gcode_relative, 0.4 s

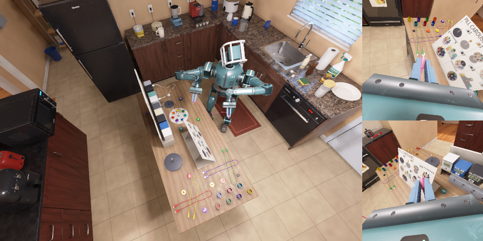R 532 -198 382, 86 11 -49, 12 -99 0, 11. L 528 135 301, 76 26 -60, 32 -95 1, 11. Base. Camera 1393 130 1508, -47 -27 -84, -38 92 -8

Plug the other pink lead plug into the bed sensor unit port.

T1 G91 G1 X-14.5 Y-19.4 Z-28.1 A0.7 B-3.3 C-5.5 S0.0
T2 G91 G1 X-9.4 Y71.6 Z41.4 A2.7 B-9.1 C-15.8 S0.0
